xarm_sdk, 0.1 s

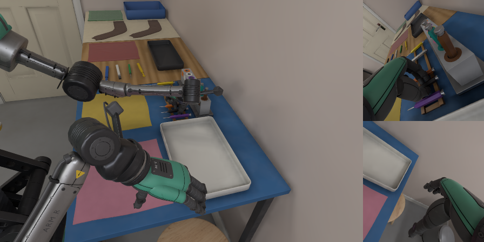R 516 -210 930, 0 0 -100, 100 0 0, 96, tips 15 -12 123, 21 106 124, 4 106 125, -13 107 122, -28 104 102. L 620 247 802, -7 20 -98, 10 -97 -20, 10, tips 15 -33 125, 24 -59 126, 6 -59 126, -9 -40 66, -21 -39 59. Base. Camera 478 -461 1349, 16 75 -64, 98 -17 5
right.set_servo_cartesian([515.8, -210.2, 930.4, -180.0, -0.1, 90.0])
right.set_gripper_position(850)
right.move_thumb(15.0, -12.0, 123.1)
right.move_index(21.1, 105.6, 124.2)
right.move_middle(4.0, 106.3, 125.3)
right.move_ring(-12.5, 106.7, 121.6)
right.move_little(-28.1, 104.4, 102.2)
left.set_servo_cartesian([619.8, 247.4, 802.2, -168.3, 2.6, 6.5])
left.set_gripper_position(93)
left.move_thumb(14.8, -33.5, 125.0)
left.move_index(24.2, -58.9, 125.9)
left.move_middle(6.2, -59.0, 126.0)
left.move_ring(-9.5, -40.0, 65.7)
left.move_little(-21.3, -38.9, 59.4)
base.move(0.0, 0.0, 0.0)

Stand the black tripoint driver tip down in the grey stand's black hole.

right.set_servo_cartesian([515.9, -210.2, 930.4, -180.0, -0.1, 90.0])
right.move_thumb(14.9, -12.0, 123.1)
left.set_servo_cartesian([620.1, 247.4, 804.8, -168.4, 2.7, 6.5])
left.set_gripper_position(0)
left.move_thumb(15.8, -41.6, 122.2)
left.move_index(23.2, -56.9, 124.9)
left.move_middle(5.8, -55.1, 123.4)
left.move_ring(-9.5, -40.0, 62.7)
left.move_little(-20.3, -38.9, 56.4)
